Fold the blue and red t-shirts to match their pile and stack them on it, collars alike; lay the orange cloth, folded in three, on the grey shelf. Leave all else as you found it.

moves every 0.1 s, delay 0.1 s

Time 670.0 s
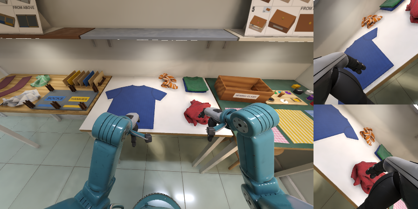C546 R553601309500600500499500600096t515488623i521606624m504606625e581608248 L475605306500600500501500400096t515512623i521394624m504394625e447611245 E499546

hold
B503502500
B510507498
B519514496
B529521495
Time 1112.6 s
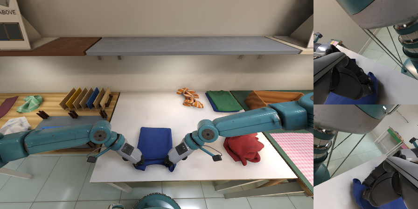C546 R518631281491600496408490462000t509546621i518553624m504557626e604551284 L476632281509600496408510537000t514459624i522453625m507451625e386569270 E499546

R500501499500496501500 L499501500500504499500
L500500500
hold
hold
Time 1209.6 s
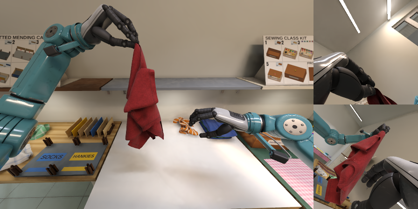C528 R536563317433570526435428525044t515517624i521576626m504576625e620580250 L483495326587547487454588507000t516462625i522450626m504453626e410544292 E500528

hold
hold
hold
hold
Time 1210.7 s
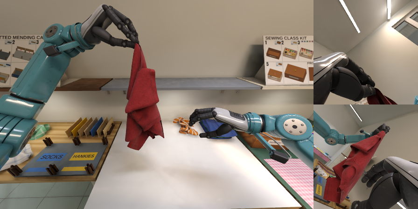C528 R535562317433569525436428527044t515517624i521576626m504576625e620580250 L483495326587547487454588507000t516462625i522450626m504453626e410544292 E500528

R498492504489501505500t500510499i500493499m500497499
R497491504486501506500t500502500i500498500m500499500
R497490504486501507500t500509499i500494499m500496500
R497490504486502508500t500498500i500502500m500499500
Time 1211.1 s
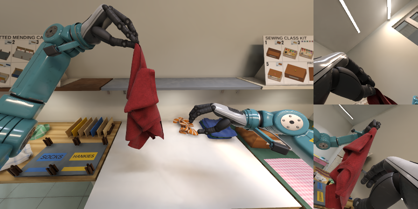C528 R534558319427567514443429541035t515523624i521572625m504574625e620579253 L483495326587547487454588507000t516462625i522450626m504453626e410544292 E500528

R496489504486502508500t500498500m500499500
R496489504485501508500
R496490504485501507500i500501500
R496490503486501507500e505484503
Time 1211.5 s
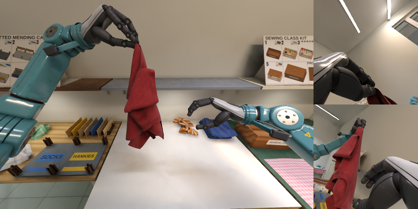C528 R532554320420559501452434558037t515521624i521573625m504573625e619577256 L483495326587547487454588507000t516462625i522450626m504453626e410544292 E500528

R496489503486501507500e512471500
R496489504486502507500e513464500
R496490504485502507500e510464501
R496490504485501507500e507468501
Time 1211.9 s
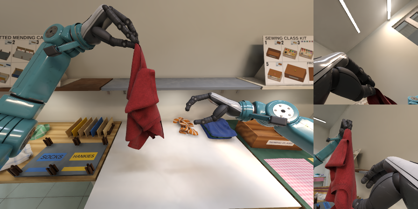C528 R530549321414550491460443572037t515521624i521573625m504573625e624563256 L483495326587547487454588507000t516462625i522450626m504453626e410544292 E500528

R496490504485501506500e504471502
R496490504485501506500e502473503
R496490503485501506500e502475501
R496490503485501506500e501477501
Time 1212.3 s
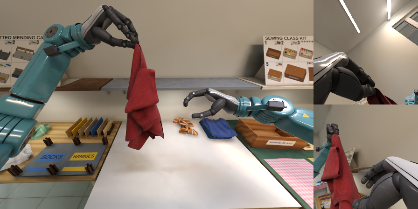C528 R528544322409538482466457583037t515521624i521573625m504573625e625552257 L483495326587547487454588507000t516462625i522450626m504453626e410544292 E500528

R497490503485502507500e500480501
R497491503486502507500e499481501
R497491503486501507500e498483502
R497490502485501507500e499484500
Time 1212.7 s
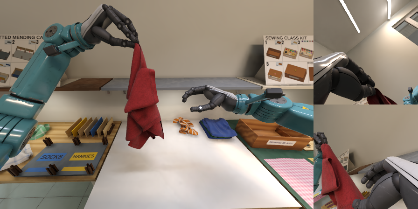C528 R527539323406523477471473592037t515521624i521573625m504573625e625543258 L483495326587547487454588507000t516462625i522450626m504453626e410544292 E500528

R496491503485502507500e499484500
R495491502486502507500e498484501
R494491502486502507500e497486502
R490491501486501506500e496487503 Le502501501
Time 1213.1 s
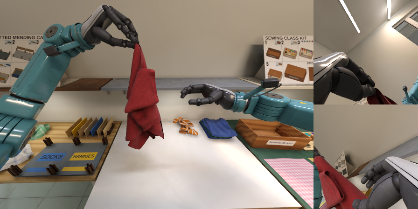C528 R525535325403508476476491597037t515521624i521573625m504573625e624537258 L483496327587547487454588507000t516462625i522450626m504453626e410544292 E500528

R479494498490501505500e492489509 Le502501502
R470497496494501503500e489492514
R471497495497501501500e490496514
R478499494e492499510
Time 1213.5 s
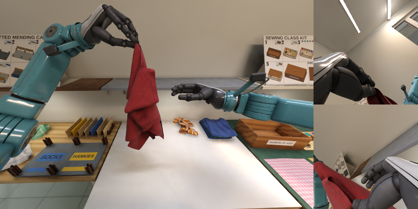C528 R514532323403500477477500597037t515521624i521573625m504573625e620533263 L483496326587547487454588507000t516462625i522450626m504453626e410544292 E500528

R489500496e496500505
Re498500502
hold
hold
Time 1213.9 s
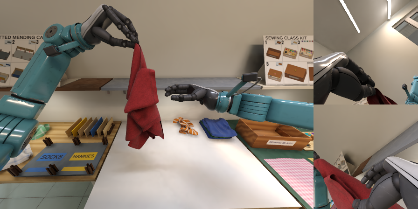C528 R511532323403500477477500597037t515521624i521573625m504573625e619533264 L483495326587547487454588507000t516462625i522450626m504453626e410544292 E500528

hold
hold
R500500500
hold
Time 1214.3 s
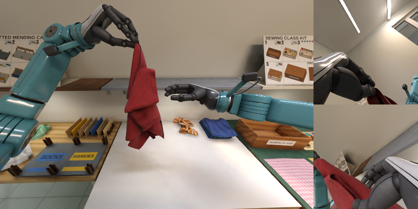C528 R511532322403500477477500597037t515521624i521573625m504573625e619533264 L483495326587547487454588507000t516462625i522450626m504453626e410544292 E500528

hold
hold
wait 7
R495500499
R489500497t500504500i500497500m500498500
